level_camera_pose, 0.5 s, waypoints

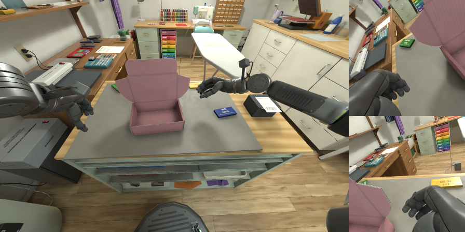R 133 327 448, -81 58 -11, -11 3 99, 37, tips 15 21 124, 21 73 126, 4 73 125, -13 74 121, -28 76 109. L -296 314 261, -1 100 0, 27 0 -96, 60, tips 15 -10 125, 21 -84 125, 5 -84 126, -13 -85 121, -27 -87 109. Base. Head -9 39. Camera 468, 2 74 67, 100 -2 0
R533582362419558489489503599037t500500500i500500500m500500500r500500500l500500500 L426579315499600500527500404060t500500500i500500500m500500500r500500500l500500500 B500500500 E500500

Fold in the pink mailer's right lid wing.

R534582366413547486485501599038 Lt500500499i500499500 B500500501
